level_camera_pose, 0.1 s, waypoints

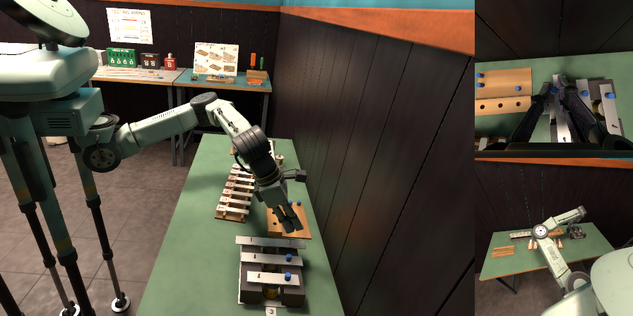R 171 486 543, 50 86 -6, -13 0 -99, 13. Base. Camera 607, 3 49 87, 100 -6 0
R543621386550586494487500401013 B500500500

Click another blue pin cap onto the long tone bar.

R542624382551586493487500401000 B500499500
